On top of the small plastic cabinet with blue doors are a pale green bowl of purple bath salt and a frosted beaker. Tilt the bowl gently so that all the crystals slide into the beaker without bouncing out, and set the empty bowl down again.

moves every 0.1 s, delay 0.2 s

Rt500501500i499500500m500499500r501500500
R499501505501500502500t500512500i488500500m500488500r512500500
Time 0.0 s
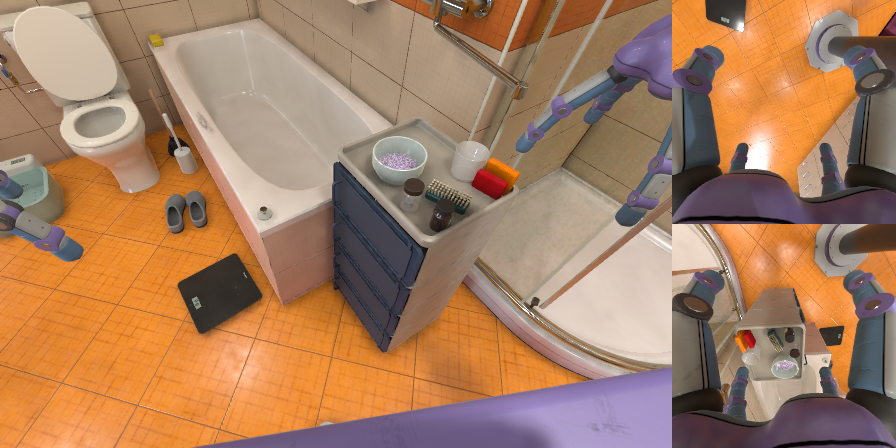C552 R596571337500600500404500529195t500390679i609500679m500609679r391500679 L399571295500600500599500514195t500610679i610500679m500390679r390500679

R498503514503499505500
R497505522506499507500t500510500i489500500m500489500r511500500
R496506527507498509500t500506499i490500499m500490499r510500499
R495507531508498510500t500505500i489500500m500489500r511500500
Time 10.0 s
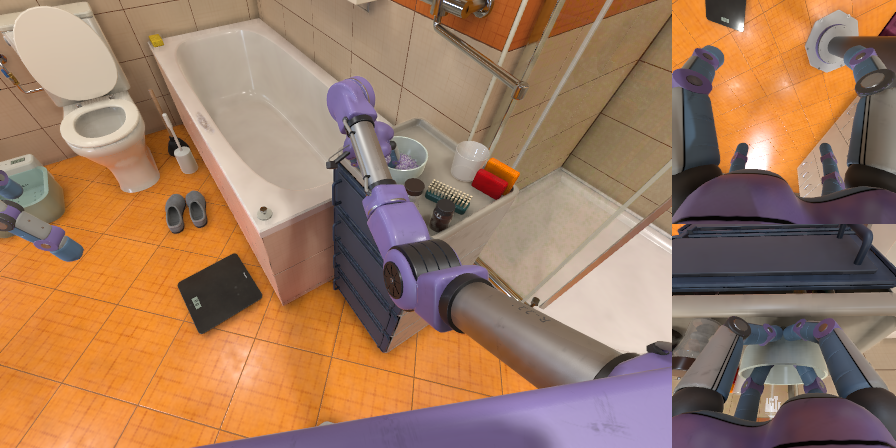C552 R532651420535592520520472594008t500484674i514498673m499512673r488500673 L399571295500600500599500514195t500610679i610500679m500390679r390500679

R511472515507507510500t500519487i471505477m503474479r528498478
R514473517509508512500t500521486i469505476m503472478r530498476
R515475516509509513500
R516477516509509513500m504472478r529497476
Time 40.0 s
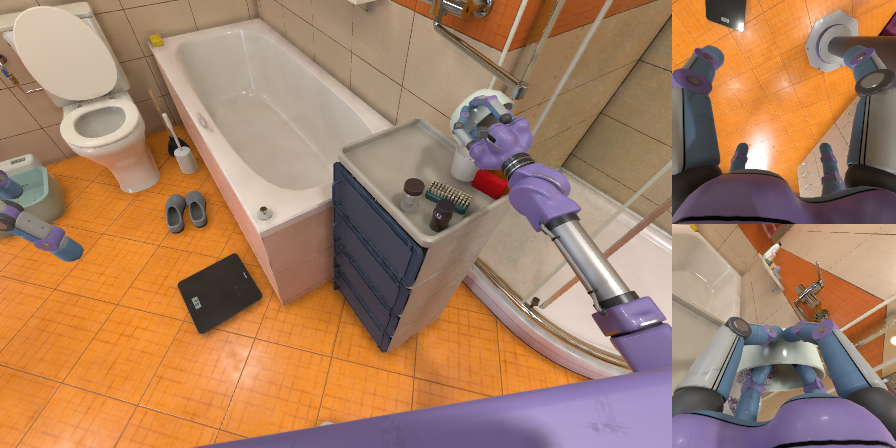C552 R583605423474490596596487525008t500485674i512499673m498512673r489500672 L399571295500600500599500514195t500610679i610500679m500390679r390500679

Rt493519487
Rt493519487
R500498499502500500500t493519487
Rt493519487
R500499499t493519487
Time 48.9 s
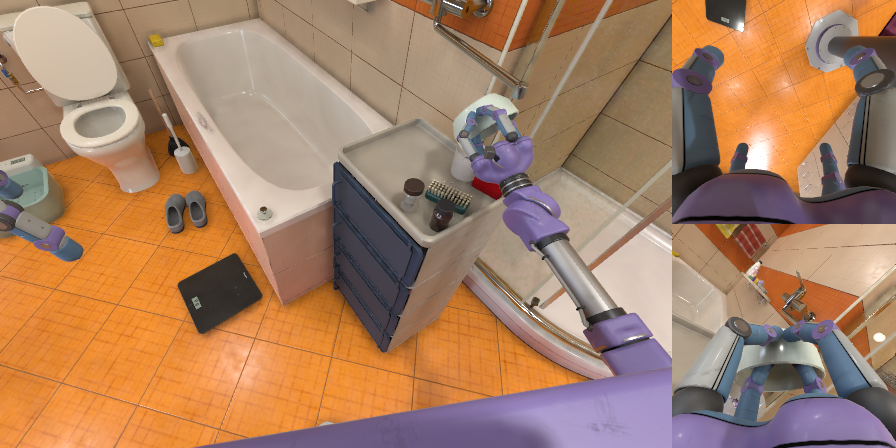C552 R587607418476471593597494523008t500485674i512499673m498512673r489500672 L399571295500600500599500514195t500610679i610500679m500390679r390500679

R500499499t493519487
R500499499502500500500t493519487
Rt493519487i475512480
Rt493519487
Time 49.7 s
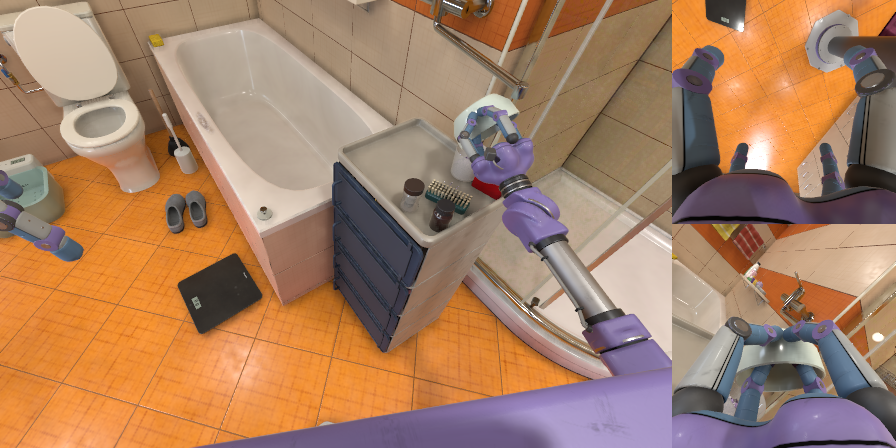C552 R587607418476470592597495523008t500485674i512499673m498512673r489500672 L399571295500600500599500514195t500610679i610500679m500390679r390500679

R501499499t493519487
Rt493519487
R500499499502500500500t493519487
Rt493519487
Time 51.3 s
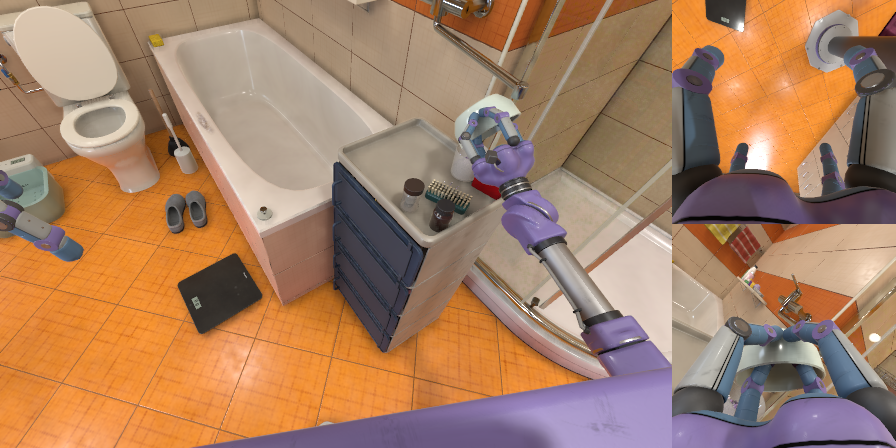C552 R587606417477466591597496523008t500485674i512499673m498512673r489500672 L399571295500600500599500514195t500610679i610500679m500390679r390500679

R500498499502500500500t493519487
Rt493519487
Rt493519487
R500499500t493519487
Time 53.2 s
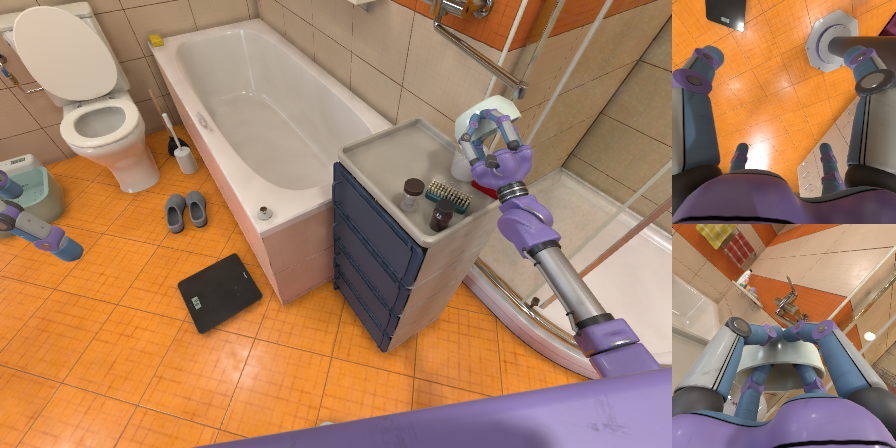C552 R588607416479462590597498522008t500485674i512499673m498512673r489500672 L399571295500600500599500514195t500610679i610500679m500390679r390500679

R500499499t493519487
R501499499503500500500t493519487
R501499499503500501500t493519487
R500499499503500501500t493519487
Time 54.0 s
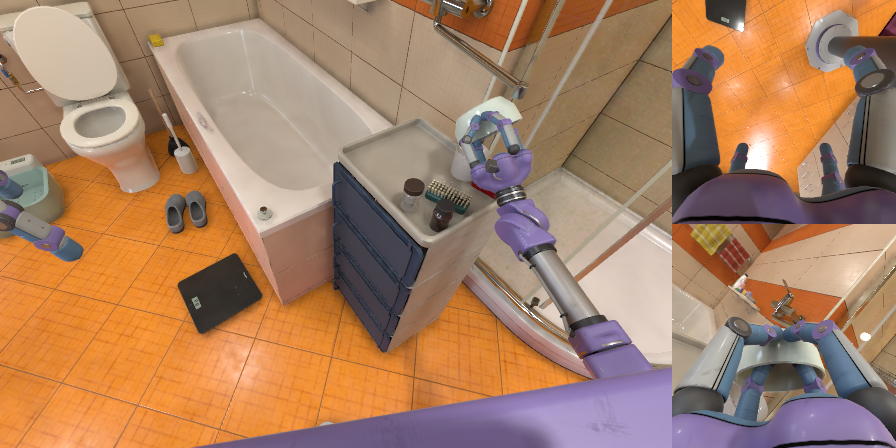C552 R589608415480457588598499522008t500485674i512499673m498512673r489500672 L399571295500600500599500514195t500610679i610500679m500390679r390500679

R501499498t493519487
R501500498503500501500t493519487
R501500498504500501500t493519487
R501500498504500501500t493519487
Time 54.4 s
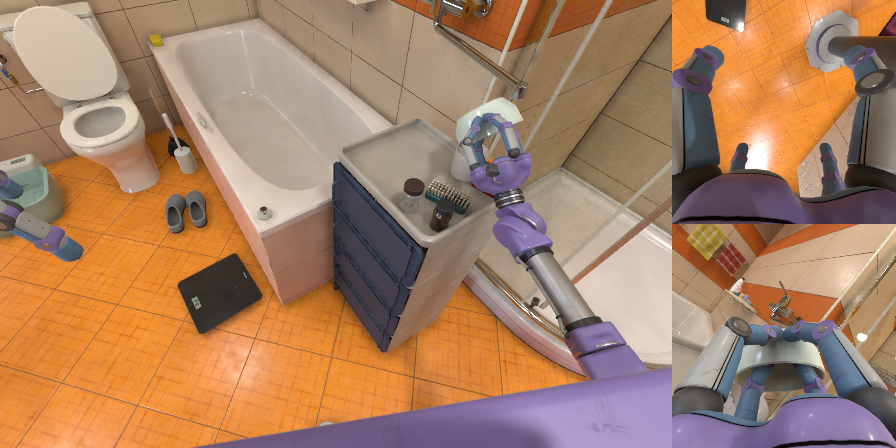C552 R589608414480454587597500522008t500485674i512499673m498512673r489500672 L399571295500600500599500514195t500610679i610500679m500390679r390500679

R501499498503500501500t493519487
R501500498503500501500t493519487
R501500498504501500500t493519487
R502500498504501501500t493519487
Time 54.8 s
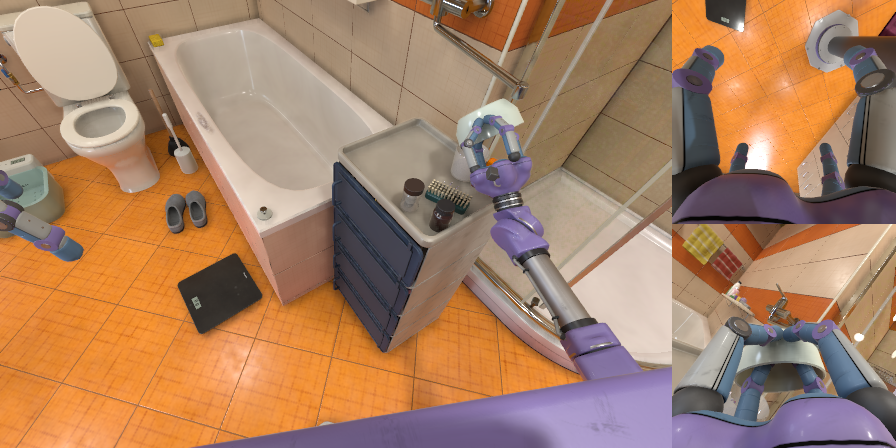C552 R589608413482451585597502522008t500485674i512499673m498512673r489500672 L399571295500600500599500514195t500610679i610500679m500390679r390500679

R501499498504500501500t493519487
R501499498t493519487
R500499499502500500500t493519487r529489476
R501499499502500500500t493519487
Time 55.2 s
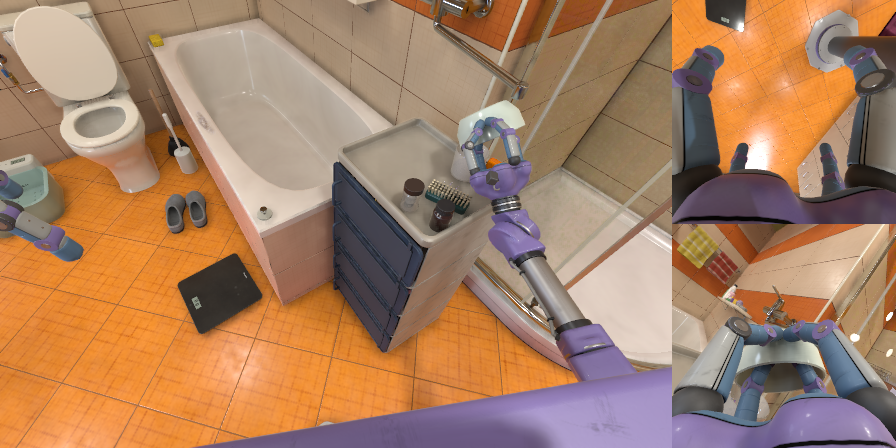C552 R590609412483447583598503522008t500485674i512499673m498512673r489500672 L399571295500600500599500514195t500610679i610500679m500390679r390500679

Rt493519487
R500499500502500500500t493519487
Rt493519487i474513480
Rt493519487
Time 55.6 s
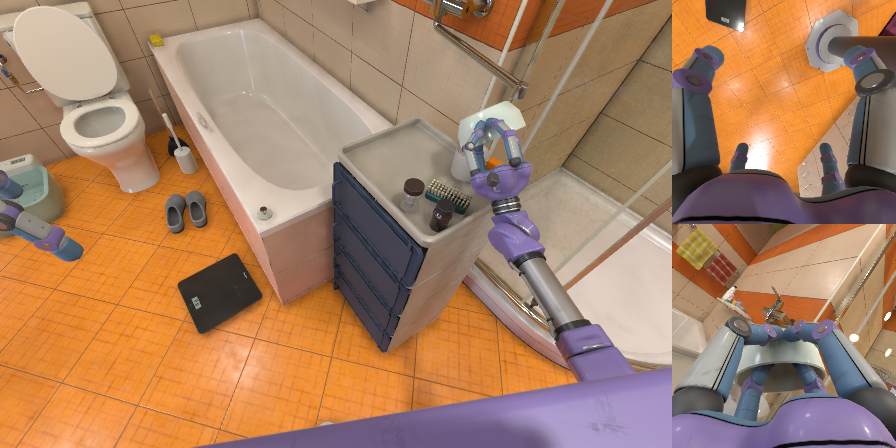C552 R590609412483446583597503522008t500484674i512499673m498512673r489500672 L399571295500600500599500514195t500610679i610500679m500390679r390500679

Rt493519487
Rt493519487
R499497501500500499500t493519487
R498495503498500497500t493519487
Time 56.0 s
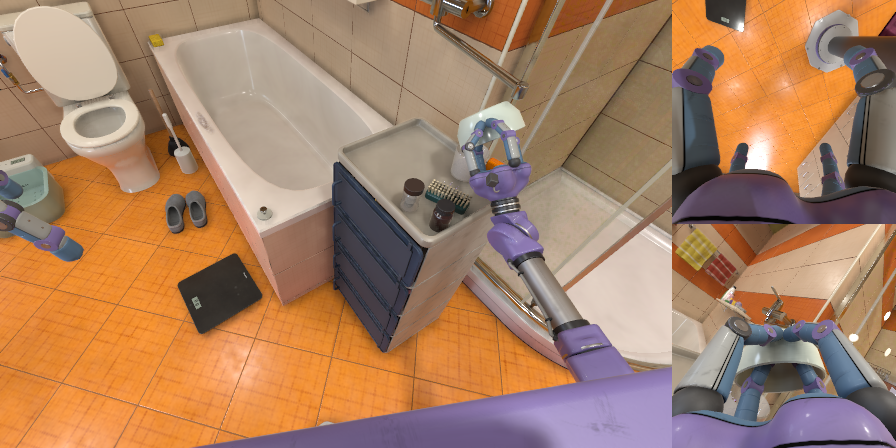C552 R590609412483446582597504522008t500484674i512499673m498512673r489500672 L399571295500600500599500514195t500610679i610500679m500390679r390500679

R496493507494500495500t493519487
R494492511490500493500t493519487
R492491513487500491500t493519487
R491492513486500490500t493519487
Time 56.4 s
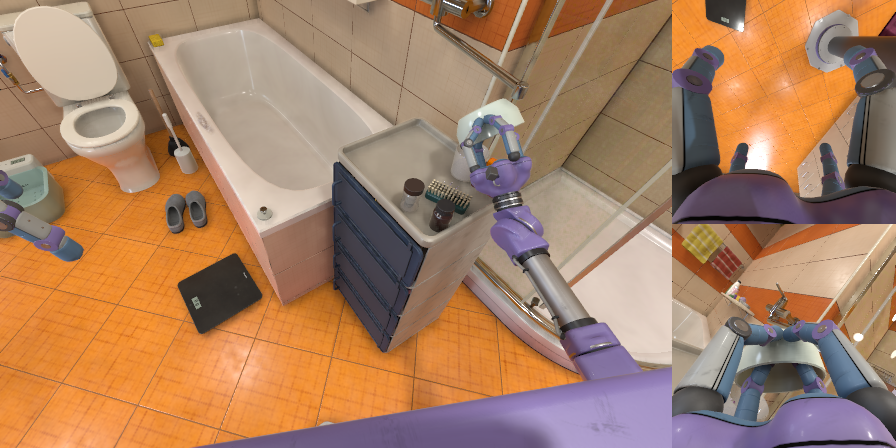C552 R589608414481453586598501522008t500484674i512499673m498512673r489500672 L399571295500600500599500514195t500610679i610500679m500390679r390500679

R491493513487500490500t493519487
R492494513487500490500t493519487
R492494513486500491500t493519487
R491494513486500491500t493519487
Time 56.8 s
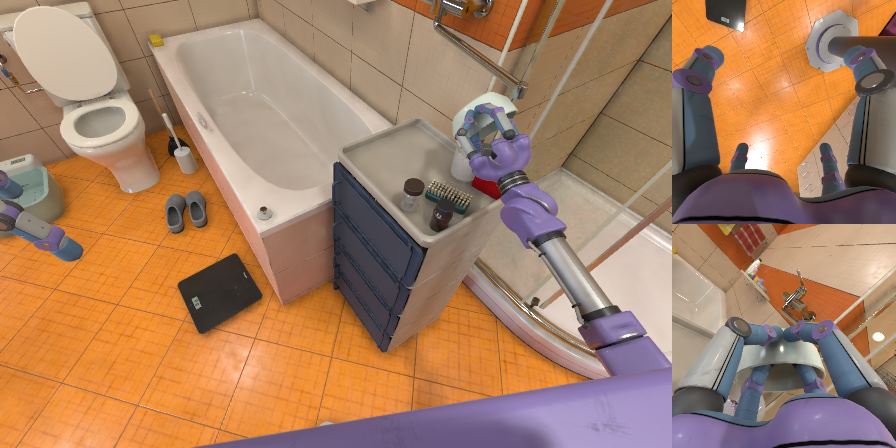C552 R585606421476478595597491522008t500484674i512499673m498512673r488500672 L399571295500600500599500514195t500610679i610500679m500390679r390500679

R491494513487500490500t493519487
R491495513487500490500t493519487
R491496513486500491500t493519487
R491499514486500491500t493519487
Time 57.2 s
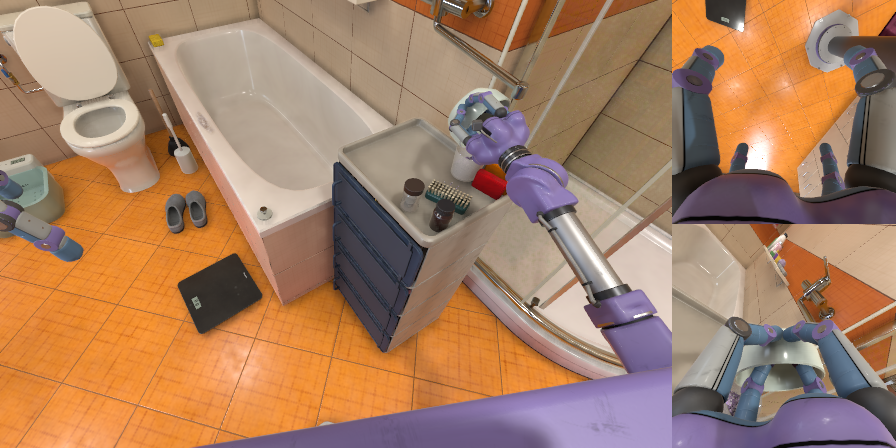C552 R582606426475499597596485524008t500485674i512499673m498512673r489500672 L399571295500600500599500514195t500610679i610500679m500390679r390500679

R491501514486499491500t493519487
R491502514486499491500t493519487
R491501515487500490500t493519487
R490499516487500490500t493519487
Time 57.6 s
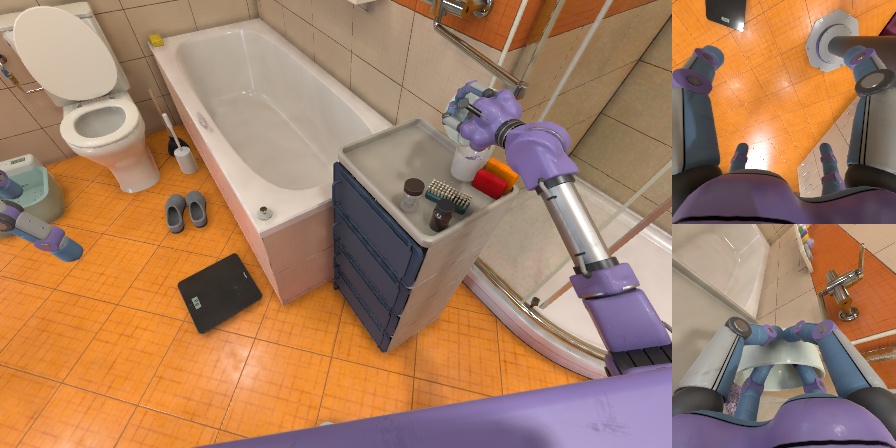C552 R578607432476523594593479529008t500485674i512499673m498512673r489500672 L399571295500600500599500514195t500610679i610500679m500390679r390500679

R488498515487500490500t493519487
R486497513487499490500t493519487
R482498511488498489500t493519487
R478499510488497488500t493519487
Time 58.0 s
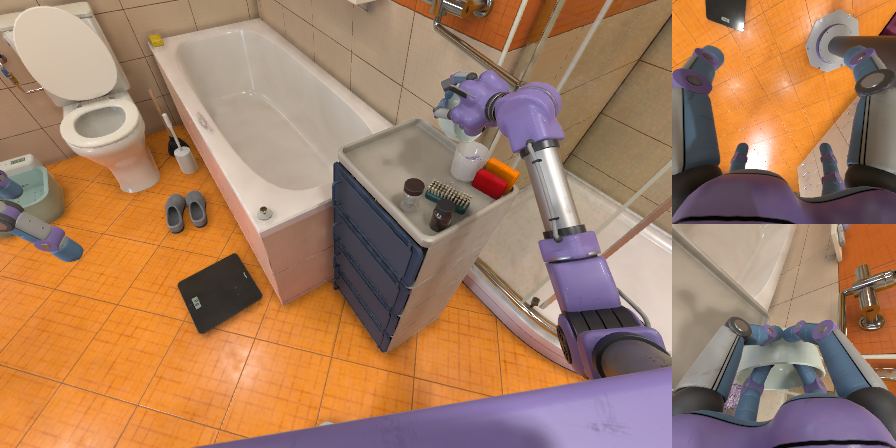C552 R574608439480544587590473534008t500485674i512499673m498512673r489500672 L399571295500600500599500514195t500610679i610500679m500390679r390500679

R474502508488495486500t493519487
R471505506489494485500t493519487
R471510503489494485500t493519487
R473515499489494486500t493519487
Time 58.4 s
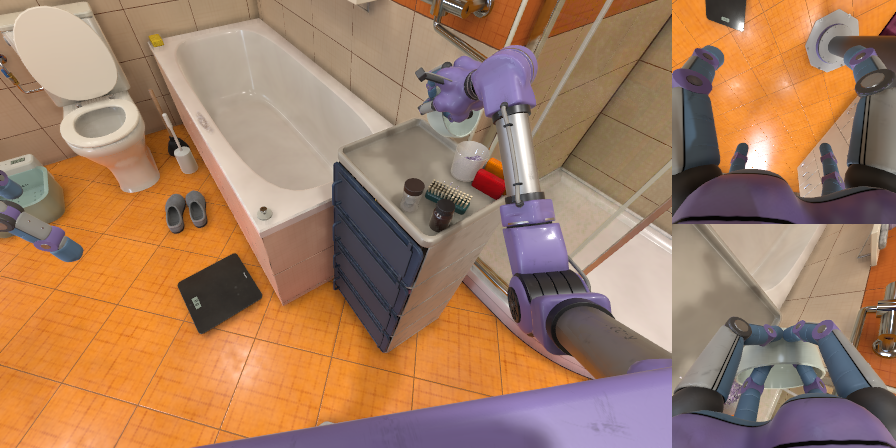C552 R564610443484562577582465545007t500485674i512499673m499512673r489500672 L399571295500600500599500514195t500610679i610500679m500390679r390500679

R476518496489493486500t493519487
R478521494489493486500t493519487
R479522493489493486500t493519487
R480523491488494486500t493519487
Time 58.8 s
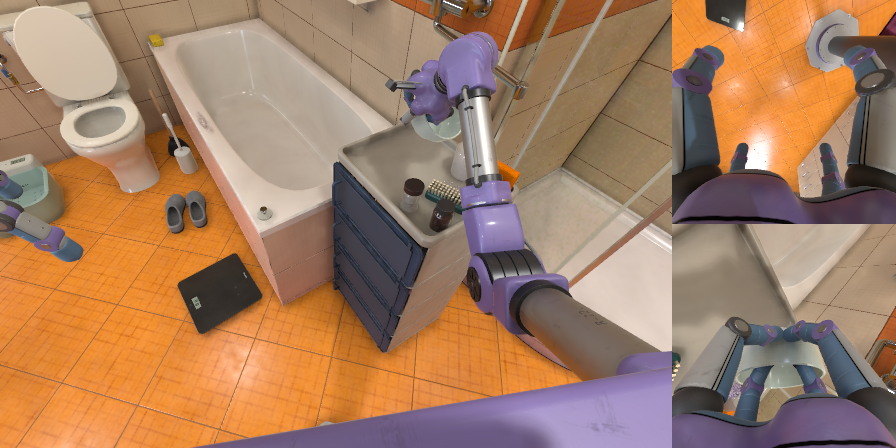C552 R553618442491577564569459559007t500485674i512499673m499512673r489500672 L399571295500600500599500514195t500610679i610500679m500390679r390500679

R482522490488494486500t493519487i474513479r528489477
R482522488489493486500t493519487
R482522487489493486500t493519487
R482521486489493487500t493519487
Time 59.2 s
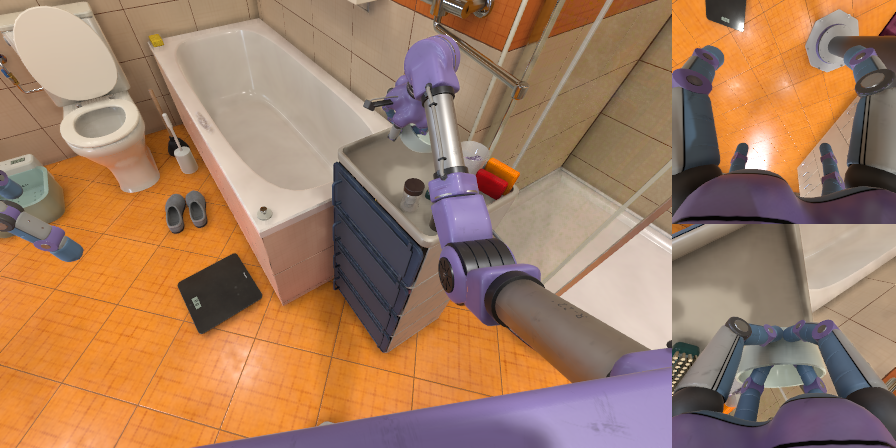C552 R546628438501587549555459573007t500485674i512499673m499512673r489500672 L399571295500600500599500514195t500610679i610500679m500390679r390500679

R483519486489493487500t493518487
R484520484489493487500t493518487
R485518485490493488500t494518487
R486515486491494489500t494518488
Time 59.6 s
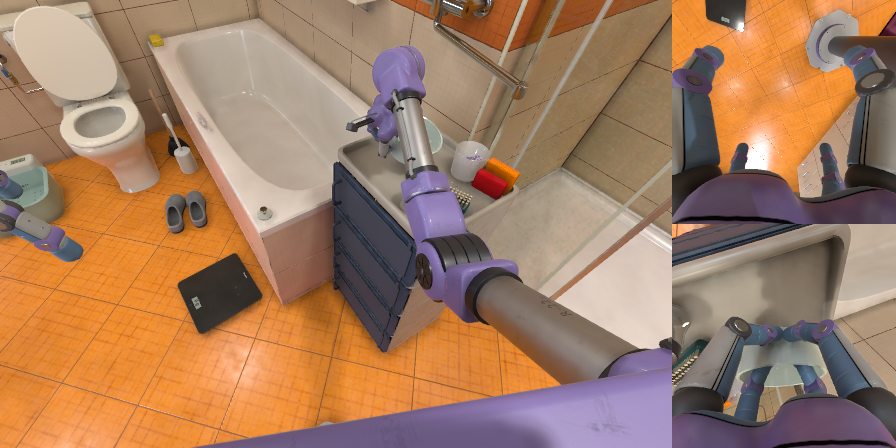C552 R539638431513593534540464584007t500485674i512499673m499512673r489500672 L399571295500600500599500514195t500610679i610500679m500390679r390500679

R489512487492495491500t494518488
R491509489494496492500t494518488
R494506492496497494500t494518488i473514479
Rt494518488
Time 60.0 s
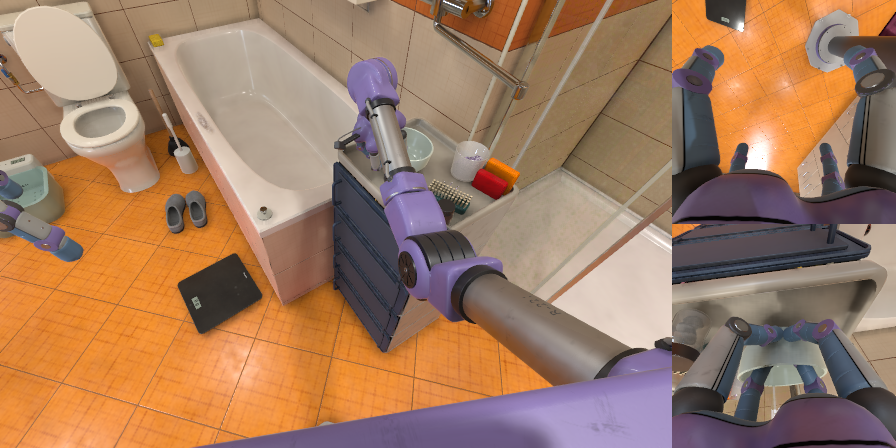C552 R534645425523595523528471592007t500485674i512499673m500512673r489500672 L399571295500600500599500514195t500610679i610500679m500390679r390500679

R499499499500500498500t494518488
Rt494518488
Rt494518488
Rt494518488
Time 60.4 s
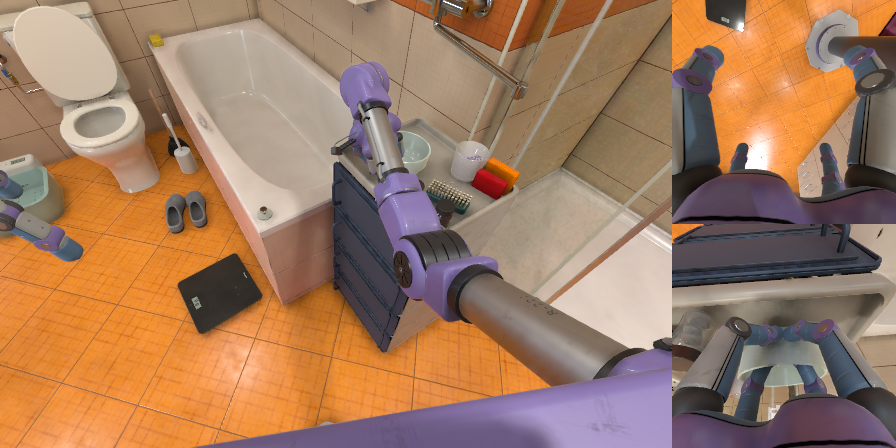C552 R533647424526594521525473593007t500485674i512499673m500512673r489500672 L399571295500600500599500514195t500610679i610500679m500390679r390500679

Rt494518488
R500499500501500497500t494518488
R500503499503500495500t494518488
R499506499504500495500t494518488
R499507499503500495500t494518488
R499505500t494518488
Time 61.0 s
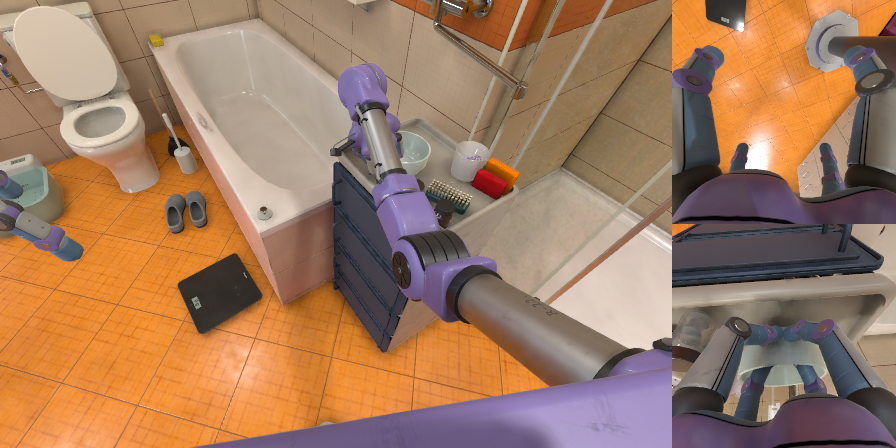C552 R533648424528593522524471593007t500485674i512499673m500512673r489500672 L399571295500600500599500514195t500610679i610500679m500390679r390500679

R499504500502500498500t494518488i473515479
R500502499t494518488
R500502499t494518488
Rt494518488m518468471
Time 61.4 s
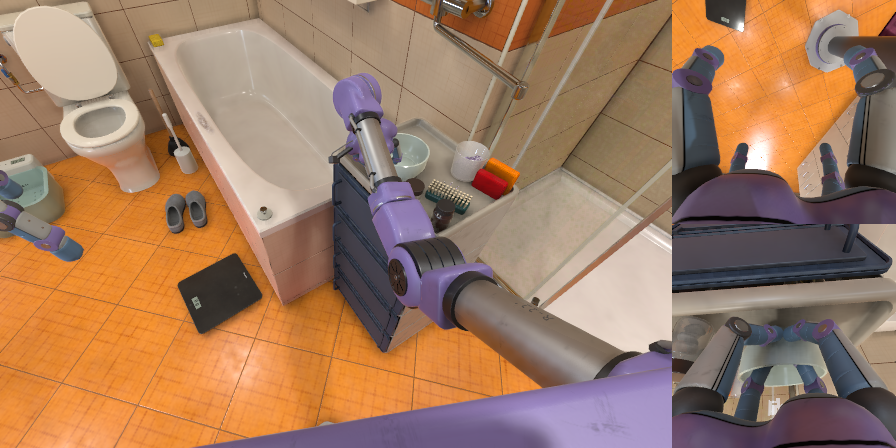C552 R533651424531592524523468592007t500485674i512499673m500512673r489500672 L399571295500600500599500514195t500610679i610500679m500390679r390500679

Rt494518488
Rt494518488i473515478
Rt494518488
Rt494518488
R500501500500500500500t497514491i476511483m514472476r524493481
Rt498506497i491504495m506489493r509496494
Rt500499500i501500500m500501500r499500500
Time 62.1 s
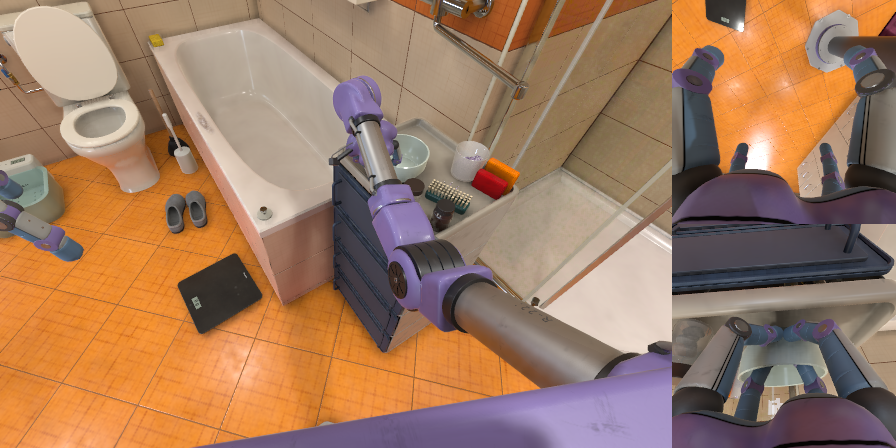C552 R533652424531592525523467592007t500485674i513499673m500512673r489500672 L399571295500600500599500514195t500610679i610500679m500390679r390500679

Rt500497500i503500500m500502500r498500500
hold
hold
Rt500497500i504501501m502503500r497498500
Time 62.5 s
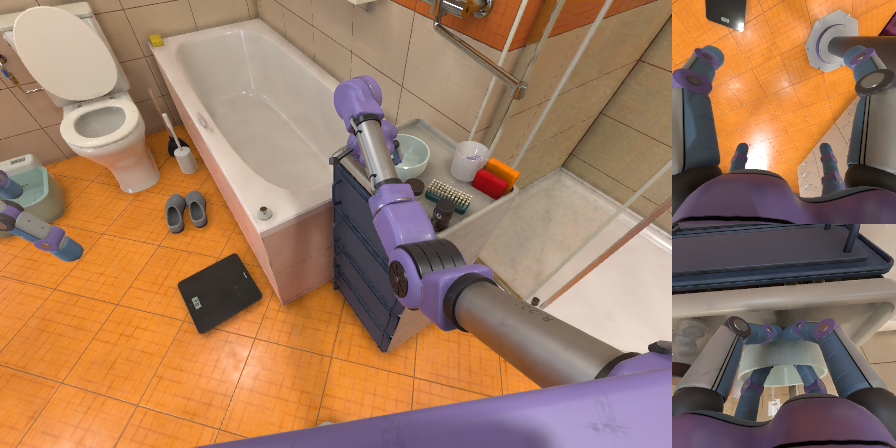C552 R533652424531592525523468592011t500483674i513498673m498514674r486501673 L399571295500600500599500514195t500610679i610500679m500390679r390500679

R499496499t500497500i504501501r496498500
R498491499t500495501i507501502m502508501r493498501
R496482498t500492503i511501503m501512503r486499504
R494475497t500490504i512501504m500513504r485500505
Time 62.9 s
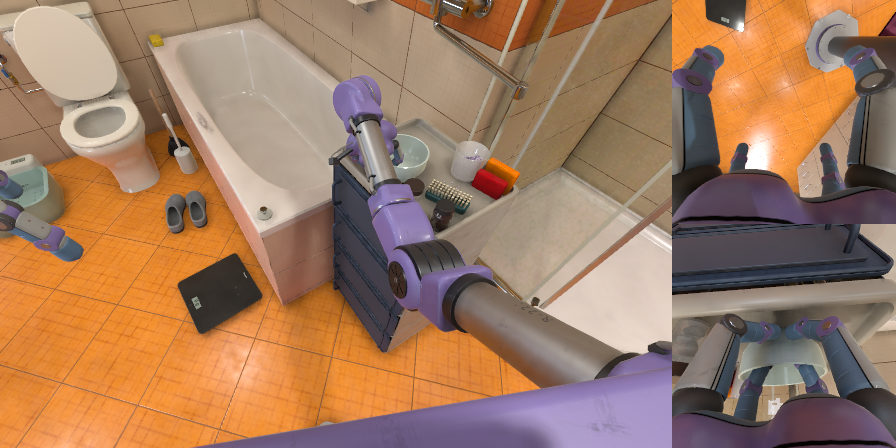C552 R533651424531592525523467592018t500480674i518499674m500517674r483500673 L399571295500600500599500514195t500610679i610500679m500390679r390500679

R492467496t500489503i513501503m500513504r486500504
R491462496t500491502i510500503m500509503r491500503
R489457495t500489501i512500502m500512502r489500502
R488455494499500500500t500494501i506500501m500506501r494500501
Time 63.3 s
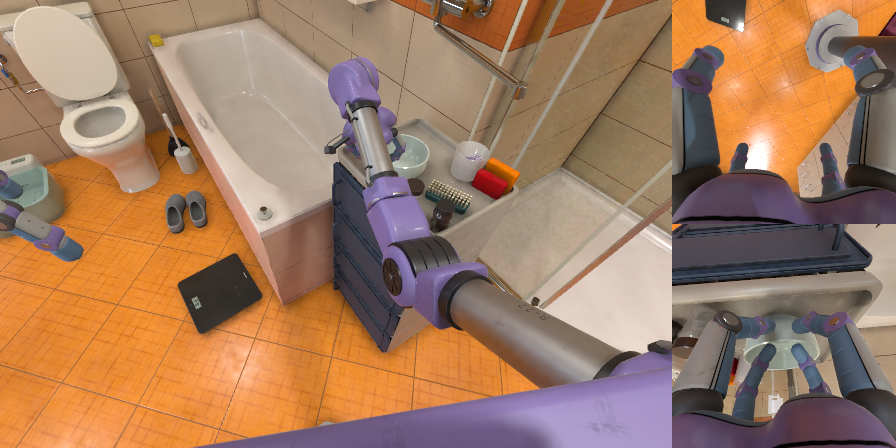C552 R529637422531592525523467592046t500467678i533500678m500533678r467500678 L399571295500600500599500514195t500610679i610500679m500390679r390500679

R488457494t500489500i512500500m500513500r488500500
R489461494t500496500i505500500m500505500r496500500
R491471495t500489500i512500500m500512500r489500500
R495481497m500508500
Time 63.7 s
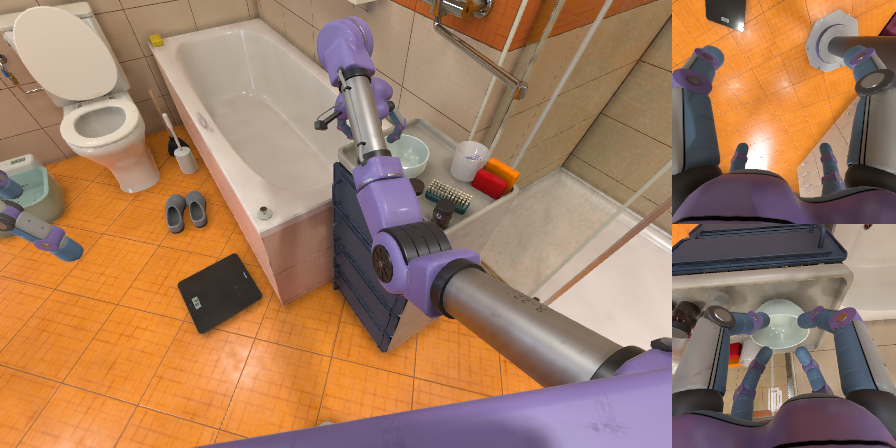C552 R525621420531592525523467592066t500457679i542500679m500542679r458500679 L399571295500600500599500514195t500610679i610500679m500390679r390500679

R498491499
hold
hold
hold
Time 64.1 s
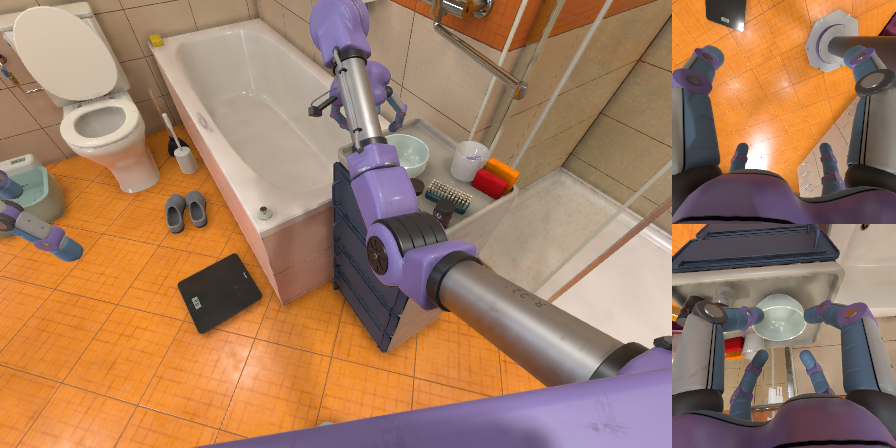C552 R523614418531592524523468592083t500448679i551500679m500551679r449500679 L399571295500600500599500514195t500610679i610500679m500390679r390500679

hold
hold
R500501500
hold
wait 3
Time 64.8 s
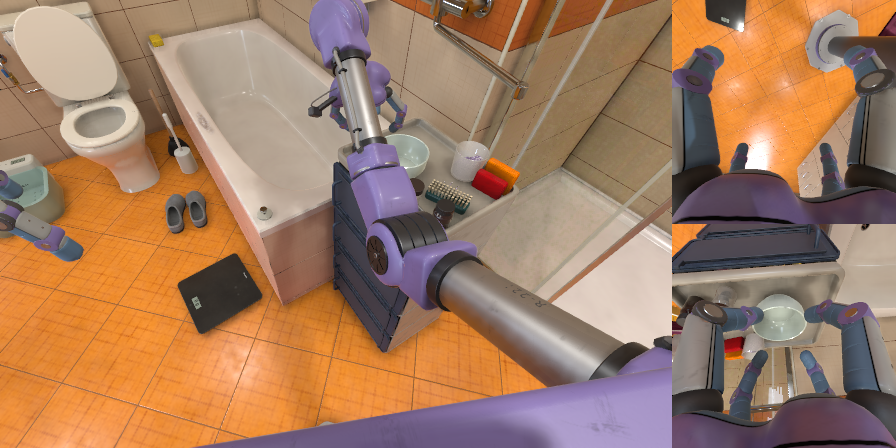C552 R523614418531592524523468592084t500448679i552500679m500552679r449500679 L399571295500600500599500514195t500610679i610500679m500390679r390500679

hold
hold
hold
hold
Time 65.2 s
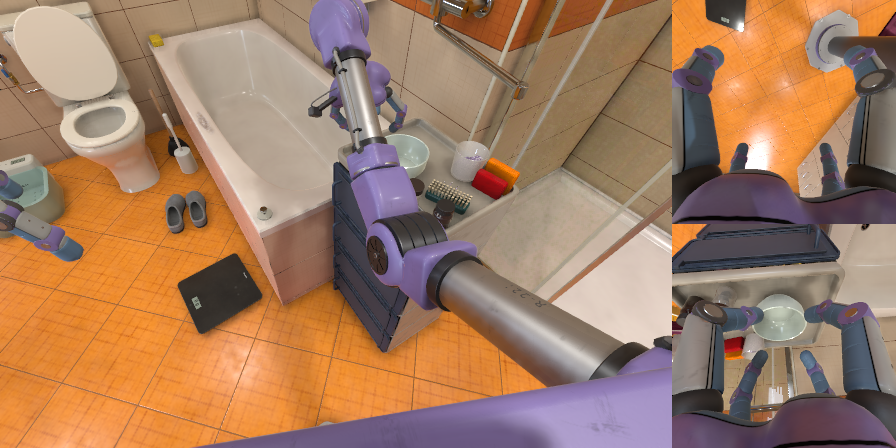C552 R523614418531592524523468592084t500448679i552500679m500552679r449500679 L399571295500600500599500514195t500610679i610500679m500390679r390500679

hold
hold
hold
hold
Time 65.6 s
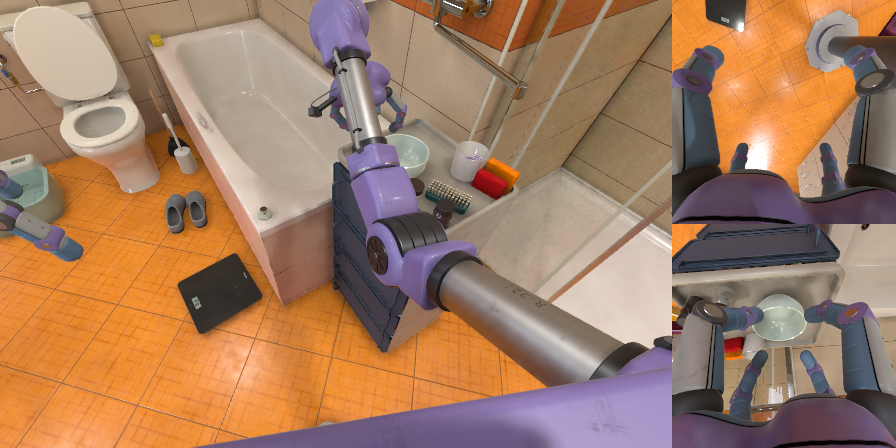C552 R523614418531592524523468592084t500448679i552500679m500552679r449500679 L399571295500600500599500514195t500610679i610500679m500390679r390500679

done
